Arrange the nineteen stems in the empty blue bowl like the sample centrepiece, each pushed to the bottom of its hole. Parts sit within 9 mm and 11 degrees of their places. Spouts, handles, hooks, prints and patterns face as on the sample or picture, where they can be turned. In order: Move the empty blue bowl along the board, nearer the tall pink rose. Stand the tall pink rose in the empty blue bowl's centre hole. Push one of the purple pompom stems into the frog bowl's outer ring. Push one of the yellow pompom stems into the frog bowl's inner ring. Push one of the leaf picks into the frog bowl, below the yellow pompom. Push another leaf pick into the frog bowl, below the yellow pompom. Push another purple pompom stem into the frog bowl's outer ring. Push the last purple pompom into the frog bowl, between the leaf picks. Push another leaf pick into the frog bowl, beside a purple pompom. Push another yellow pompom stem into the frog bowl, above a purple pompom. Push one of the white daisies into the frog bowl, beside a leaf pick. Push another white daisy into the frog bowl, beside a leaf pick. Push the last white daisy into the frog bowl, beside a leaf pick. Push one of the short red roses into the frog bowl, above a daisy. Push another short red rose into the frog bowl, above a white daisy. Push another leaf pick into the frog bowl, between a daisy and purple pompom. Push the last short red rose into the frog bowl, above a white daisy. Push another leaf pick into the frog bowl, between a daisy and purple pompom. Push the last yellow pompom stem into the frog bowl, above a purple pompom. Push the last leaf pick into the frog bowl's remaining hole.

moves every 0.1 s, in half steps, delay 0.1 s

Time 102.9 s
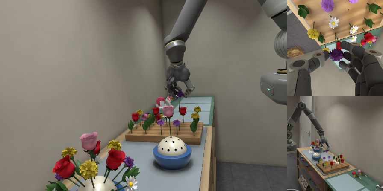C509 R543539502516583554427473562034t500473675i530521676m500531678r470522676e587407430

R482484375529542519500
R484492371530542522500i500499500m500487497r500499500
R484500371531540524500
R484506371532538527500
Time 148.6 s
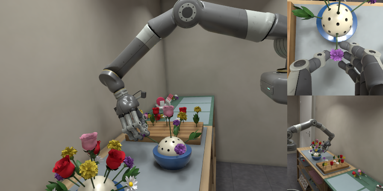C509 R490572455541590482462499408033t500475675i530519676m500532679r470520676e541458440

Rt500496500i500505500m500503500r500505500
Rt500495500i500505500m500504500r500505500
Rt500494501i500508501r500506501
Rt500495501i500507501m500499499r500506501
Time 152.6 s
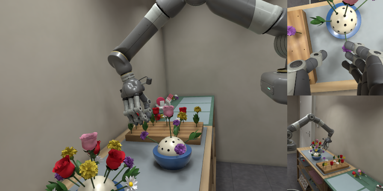C509 R497556467525596493444508417052t500463675i530535678m500539678r470535678e555433436

R585494561526534526500
R592504564526534531500t500498500e567432472
R597514568525536533500e561446476
R596524566521536531500
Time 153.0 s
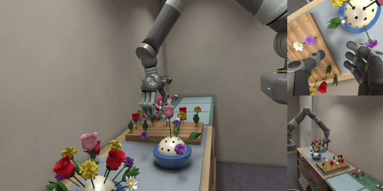C509 R513556480507600505425509434053t500461675i530537678m500538678r470537678e567420432

R593534562518532529500
R571538548514524523500
R544538530509514515500
R519526512506506507500
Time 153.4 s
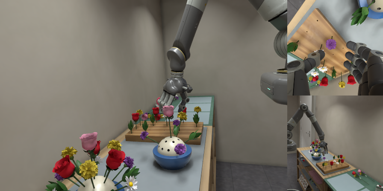C509 R533563494487597520410496457054t500460675i530537678m500538678r470537678e577414439

R505510504
hold
hold
R500516500
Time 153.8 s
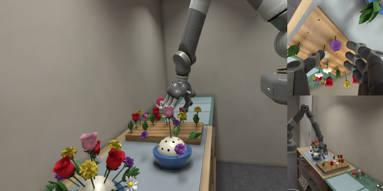C509 R534565495485596522409496458054t500460675i530537678m500538678r470537678e577414440

R500530500
R498532499
R500530500t500502501i500498500m500497500r500498501
R498526499t500503500m500498500r500499500
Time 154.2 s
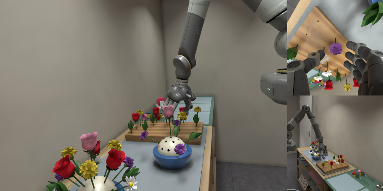C509 R534571495486597522409496458054t500460675i530537678m500538678r470537678e574417443

R500524500i500497500m500497500r500497500
R500514500t500510500i500489500m500489500r500490500
Rt500512500i500488500m500488500r500488500
R501500498t500511500i500490500m500489500r500490500
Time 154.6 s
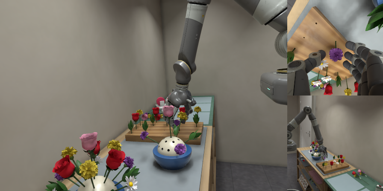C509 R534575495485596522409496458041t500466676i530530678m500531678r470531678e572420447

Rt500502499i500500499m500499499r500500499
Rt500503498i500500499m500497498r500501499
Rt500507497i500499499m500495498r500499499
Rm500494498
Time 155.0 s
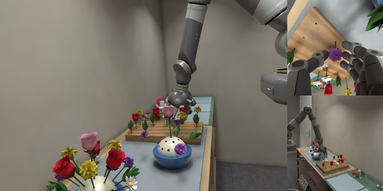C509 R534576495485596522409496458033t500472675i530525677m500529678r470526677e572420447

R500496500t500509498i500495499m500492498r500495499
R500484500m500491498
R500470500m500490498
R500460500i500498500m500489498r500498500
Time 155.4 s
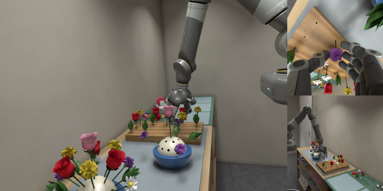C509 R534573495485596522409496458032t500474675i530521677m500529678r470522676e572419446

R502456501499500502500t500508498i500498500m500488497r500498500
R509454500495498507500
R519456497491496511500
R520468498491496511500
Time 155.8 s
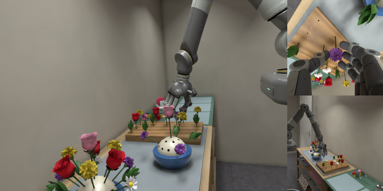C509 R536562494480596518410490457032t500474675i530519677m500529679r470520676e585410446

R517482496492496509500
R515490496492496509500
R517490496493496510500e548490534
R519488497493498510500e546490531
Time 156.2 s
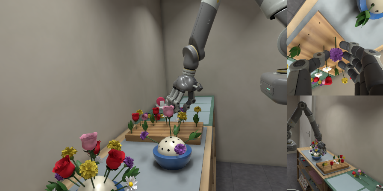C509 R540559493473595513413481455032t500474675i530519677m500529679r470520676e596407453

R516490494494498508500e550494535
R514490497494496508500e555496535
R519490497492496509500e554498532
R517490496492496509500
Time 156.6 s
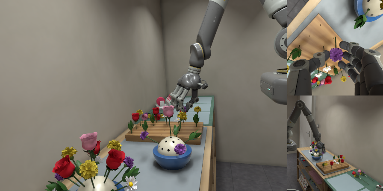C509 R543557492466594507415473454032t500474675i530519677m500529679r470520676e607406460

R515494496493496510500
R514496497493498510500
R515494500493498510500
R513494499493496512500
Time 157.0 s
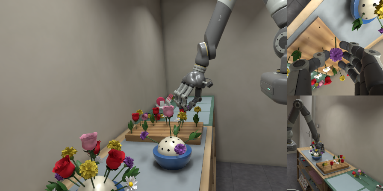C509 R546555491459591502419465453032t500474675i530519677m500529679r470520676e619407467

R513496499493496512500
R513496499493496510500t500508498i500499500m500487497r500499500
R513496499493496510500
R513496499493496510500
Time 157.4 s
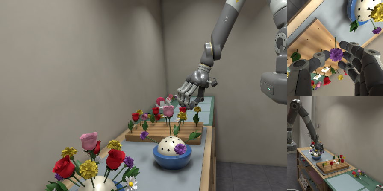C509 R549554491453588497423457453032t500474675i530519676m500529679r470519676e628409473

R516498498492496514500
R520502494488496517500
R526504491487494520500
R526506491487492525500
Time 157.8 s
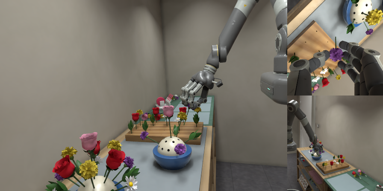C509 R553554489442581488431444454031t500474675i530518676m500529679r470519676e648417483

R523510488487494525500
R517520477484494526500
R509526465484492526500
R506530461486492527500e579610543
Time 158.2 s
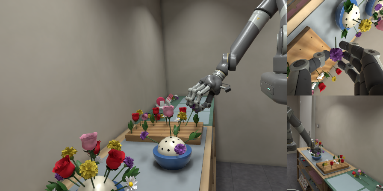C509 R556557485430568478445428457031t500474675i530518676m500529679r470519676e665431491

R501532457486494527500e571618537
R493536451487494525500
R487536449488494523500
R484532456489496519500
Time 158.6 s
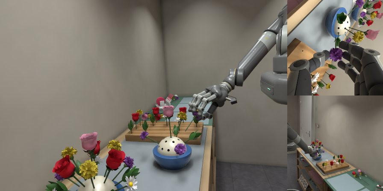C509 R555565474418547467465414463031t500474675i530518676m500529679r470519676e684465501

R485526465491496516500e526600509
R490516478496498509500e516562503
Re504520500
hold
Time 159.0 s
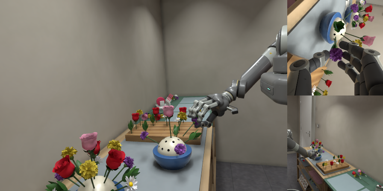C509 R553568469415539465473410466031t500474675i530518676m500529679r470519676e688479502

R500500500
hold
R496504498
R492510494
R491514492e500528504
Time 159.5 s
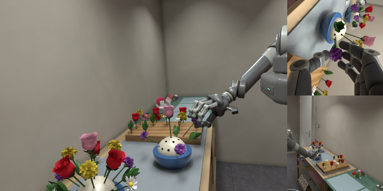C509 R552569468415540465472410466031t500474675i530518676m500529679r470519676e687481503

R491512492e499532502
R490508493e501524503
R492506494e502520501
R492506492t500509498i500499500m500486497r500499500e502518501
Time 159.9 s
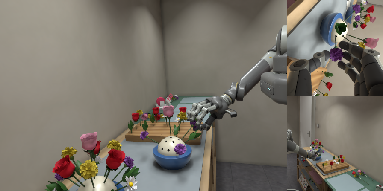C509 R550571467415539465472410466031t500474675i530518676m500529679r470519676e688487503

R492506492e499518502
R490506493e498516504
R490506493e496514505
R491506492t500508498m500488497e497518503
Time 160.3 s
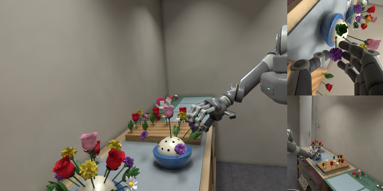C509 R548573465415539465472410466031t500475676i530517676m500529679r470518676e687490504

R488508488t500507498i500501500r500501500e494522504
R486510487t500506498e493522506
R486510487m500489497e491520507
R491506492m500488497r500501501e492516503
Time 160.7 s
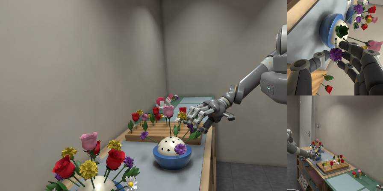C509 R546574463415539465472410466031t500474676i530518676m500529679r470518676e687494504

Rm500487497r500500501e496510500
Rt500508498
Rr500499500
Rt500507498m500489497
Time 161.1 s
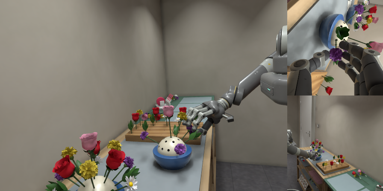C509 R545575463415539465472410466031t500474676i530518676m500529679r470519677e686496504

Rt500503499m500495499
Rt500499500m500501500r500501500
Rt500498500i500502500m500502500r500503500
Rt500497500i500504500m500503500r500504500
Rt500496500i500505500m500504500r500505500
R500500500t500493500i500509501m500504500r500509501
Rt500495500i500509501m500501499r500508501
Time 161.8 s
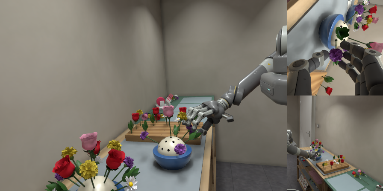C509 R545575462415540465472410466040t500470676i530522677m500533679r470523677e686496505

Rt500497500i500507501m500498499r500506501
Ri500504501r500503500
Rr500502500
hold
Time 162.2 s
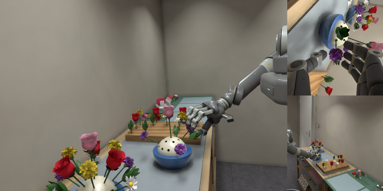C509 R545575462415540465472410466043t500466676i530531678m500532678r470531678e686496505

R502498501i500501500
R505496504
R509492508
R510494507
hold
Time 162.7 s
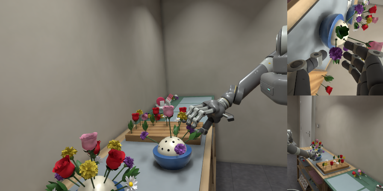C509 R546574464415540465472410466043t500466676i530531678m500532678r470531678e687493504

R500500500
Rt500503500i500498500m500497500r500498500
Rt500511500i500489500m500489500r500489500
Rt500503500i500499500m500499500r500499500
Rt500507498i500497499m500497499r500496499
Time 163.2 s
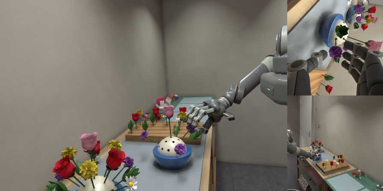C509 R547574464415540465472410466033t500471676i530526678m500527678r470526678e687493504

Rt500509497i500497499m500496498r500497499
hold
Rt500508498i500495499m500493499r500496499
R496502498t500507498m500491498r500496499
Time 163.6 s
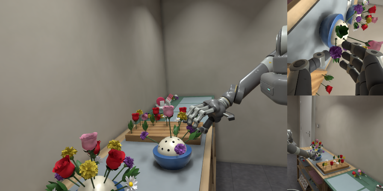C509 R547574464415540465472410466030t500475675i530523677m500529678r470523677e687493504

R492506494t500507498i500497499m500490498
R491506492t500508498m500489498r500497500
R489506491i500498500
R492506492
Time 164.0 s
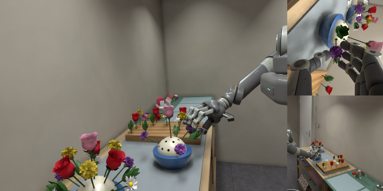C509 R546574463415539465472410466029t500476675i530521676m500529678r470520676e687495504

R494504493m500488498
hold
hold
R495502496t500504499m500492499
R499498497t500501500m500499500
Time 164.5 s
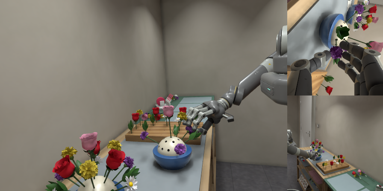C509 R545575463415539465472410466029t500477675i530519676m500529678r470519677e686496504

R513492506t500499500i500501500m500501500r500501500
R523482518503498499500t500498500i500503500m500502500r500503500
R503470543514494497500t500496500i500505500m500504500r500505500
R470464559529490497500t500495501i500506501m500503500r500507501
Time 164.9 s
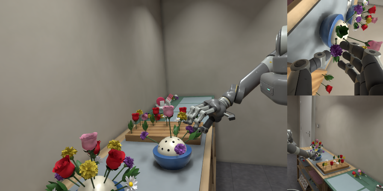C509 R548572466416541465472411464032t500475675i530521676m500531679r470520677e686486504

R437470569543484497500t500490500i500511501m500506499r500512501
R419476572550480495500t500491500i500510501m500503499
R414480567553476494500m500501500r500507501
R414484563553474494500t500496500m500499500
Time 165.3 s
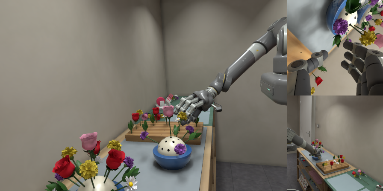C509 R534566481422554469477429433046t500466675i530531678m500536678r470532678e663466512

R415486559551472494500r500502500
R415490559550472491500m500499500
R414494558548470490500
R411496560548468490500
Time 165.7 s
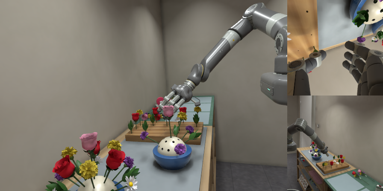C509 R516564495432569476492461408047t500464675i530533678m500535678r470534678e633448510

R410502561544468489500
R412508558540472489500
R433516543527480492500
R463522525518488495500
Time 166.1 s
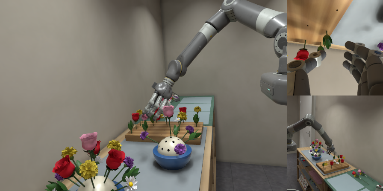C509 R496565508442580484514491401047t500464675i530533678m500534678r470534678e607444504

R488516512
R498506504503500499500
hold
hold
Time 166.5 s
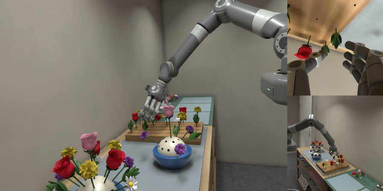C509 R493568510444582486517496402047t500464675i530533678m500534678r470534678e603445504

hold
hold
R500516500
R498530499
R498532499
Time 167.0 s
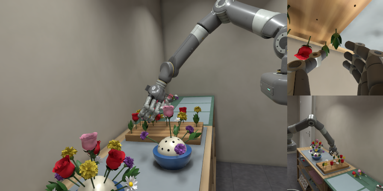C509 R493570510444582487517496402047t500464675i530533678m500534678r470534678e602447505

R500530500t500502500i500498500m500497500r500497500
R500526500i500499500m500498500r500499500
R501524498i500498500m500497500r500497500
R500516500t500510500i500490500m500490500r500490500
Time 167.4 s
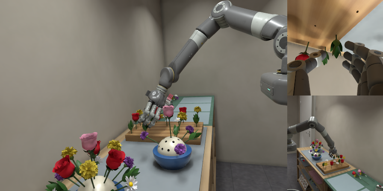C509 R493577510444582486517495402044t500465675i530532678m500532678r470533678e601451507

Rt500511500i500489500m500488500r500488500
Rt500511500i500489500m500488500r500488500
Rt500501500i500501500m500499499r500501500
Rt500502499i500502500m500498498r500502499
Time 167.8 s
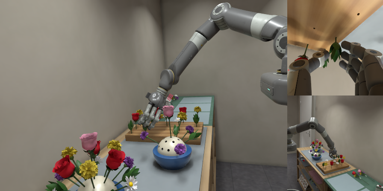C509 R493578510444582487517496402029t500473676i530521678m500525679r470521678e601452507

R500500500t500506497i500501499m500495497r500500499
Rt500509497i500497499m500493498r500497499
hold
Rt500508497i500496499m500491498r500496499
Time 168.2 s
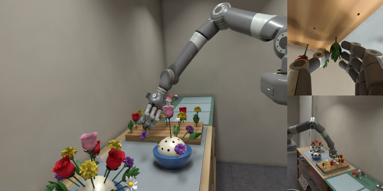C509 R493578510444582487517496402027t500475675i530522677m500526678r470521677e601452507

R500496500t500508498m500490498
R500484500i500497500
R500470500m500489497r500498500
R500458500i500498500
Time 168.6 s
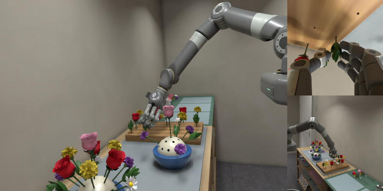C509 R493577510444582487517495402026t500477674i530519676m500526679r470519676e601451506

R501454498t500507498m500488497r500498500
R498452495501502494500
R495452487504506486500t500508498i500499500
R489450465508510477500r500499500e442422418
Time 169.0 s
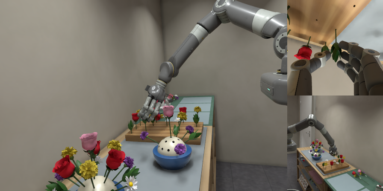C509 R493565510446584488515496401025t500477675i530518676m500525679r470516676e600439499

R484450447508514471500i500498500e429422397
R482456442509516469500m500488497r500499500e425436391
R482470440512516468500e429458397
R482478440514516469500e435476409
